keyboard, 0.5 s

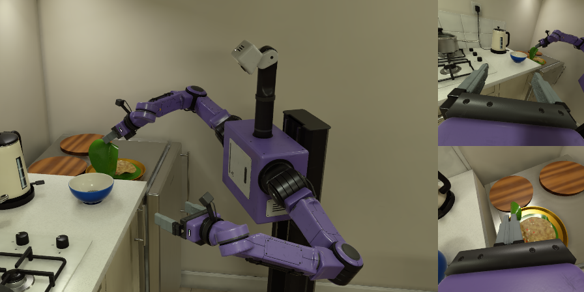R -404 754 1885, -75 61 24, 30 0 95, 3. L -93 682 1201, -72 7 69, 69 5 72, 94. Base. Camera 928, 1 38 93, 100 -3 0

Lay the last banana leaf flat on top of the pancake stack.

R> d16 f51 w52 z3
